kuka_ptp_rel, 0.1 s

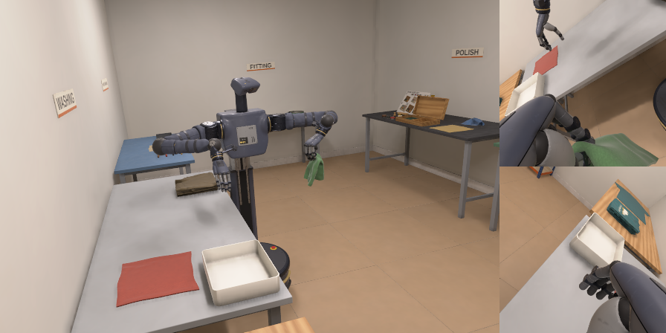R joints 82 66 -83 126 54 -73 64, 500 -245 222, 0 0 -100, 100 1 0, 65, tips 15 7 124, 21 87 125, 4 87 125, -13 87 121, -28 90 109. L joints 90 78 -83 114 120 -71 -50, 418 274 273, 0 0 -100, -13 99 0, 4, tips 6 -31 124, 21 -47 124, 8 -52 127, -13 -50 122, -28 -49 109. Torso joints 730. Base. Camera 2185 -608 835, -92 27 -29, 30 95 -8

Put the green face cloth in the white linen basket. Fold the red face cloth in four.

R: PTP_REL {A1 -0.01, A2 0.03, A3 0.01, A4 -0.06, A5 0.03, A6 0.05, A7 -0.08}
L: PTP_REL {A1 -0.03, A2 -0.09, A3 -0.01, A4 -0.05, A5 -0.03, A6 0.04, A7 0.02}
L: GRIP(0.0)
SET_base({forward 0.0, left 0.0, turn_left 0.85})
